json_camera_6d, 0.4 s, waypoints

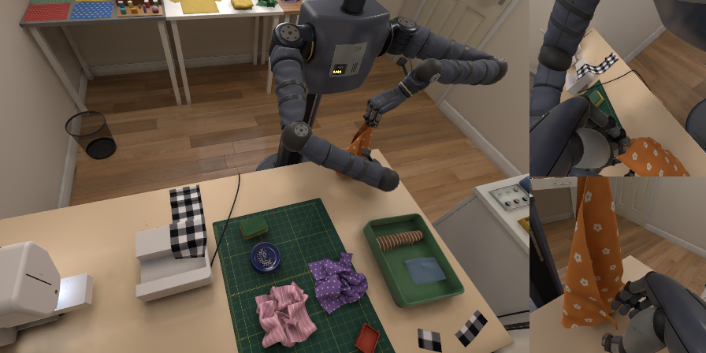R 363 -19 1028, -42 20 89, 71 -54 45, 32, tips 15 23 125, 21 70 126, 4 70 125, -12 71 121, -28 73 109. L 382 -205 944, -7 58 81, 97 -14 18, 0, tips 12 -45 124, 23 -48 125, 4 -52 127, -12 -47 122, -27 -49 109. Base. Camera 1677, 8 -58 -81
{"right": {"position": [0.363, -0.019, 1.028], "rotation": [-0.567, -0.819, -0.083, 0.711, -0.538, 0.453], "gripper": 0.032, "thumb": [0.015, 0.023, 0.125], "index": [0.021, 0.070, 0.126], "middle": [0.004, 0.070, 0.125], "ring": [-0.012, 0.071, 0.121], "little": [-0.028, 0.073, 0.109]}, "left": {"position": [0.382, -0.205, 0.944], "rotation": [-0.215, -0.800, 0.560, 0.974, -0.136, 0.181], "gripper": 0.000, "thumb": [0.012, -0.045, 0.124], "index": [0.023, -0.048, 0.125], "middle": [0.004, -0.052, 0.127], "ring": [-0.012, -0.047, 0.122], "little": [-0.027, -0.049, 0.109]}, "base": [0.000, 0.000, 0.000]}

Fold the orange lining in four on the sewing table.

{"right": {"position": [0.353, -0.021, 1.043], "rotation": [-0.567, -0.819, -0.084, 0.711, -0.538, 0.453], "gripper": 0.032, "thumb": [0.015, 0.023, 0.125], "index": [0.021, 0.071, 0.125], "middle": [0.004, 0.070, 0.125], "ring": [-0.012, 0.071, 0.121], "little": [-0.027, 0.073, 0.109]}, "left": {"position": [0.382, -0.205, 0.944], "rotation": [-0.216, -0.800, 0.560, 0.974, -0.136, 0.181], "gripper": 0.000, "thumb": [0.018, -0.072, 0.110], "index": [0.019, -0.034, 0.118], "middle": [0.005, -0.042, 0.121], "ring": [-0.012, -0.047, 0.122], "little": [-0.027, -0.049, 0.109]}, "base": [0.000, 0.000, 0.001]}
